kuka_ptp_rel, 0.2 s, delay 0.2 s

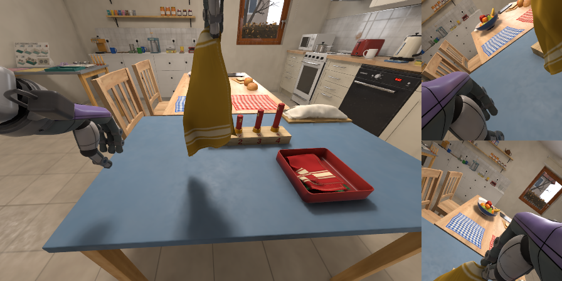R joints 162 24 -68 100 -109 105 -110, 532 -23 358, 31 0 -95, 95 1 31, 0, tips 13 34 126, 23 45 124, 5 47 125, -10 43 56. L joints 149 66 -82 138 74 -88 72, 473 189 143, 9 0 -100, -100 -1 -9, 25, tips 15 -27 124, 21 -67 125, 4 -67 125, -12 -67 122. Torso joints 202. Base. Camera 234 -4 338, 82 -4 -57, -5 -100 0

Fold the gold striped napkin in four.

R: PTP_REL {A1 0.07, A2 -0.19, A3 -0.02, A4 -0.16, A5 0.00, A6 0.02, A7 0.04}
L: GRIP(25.8)
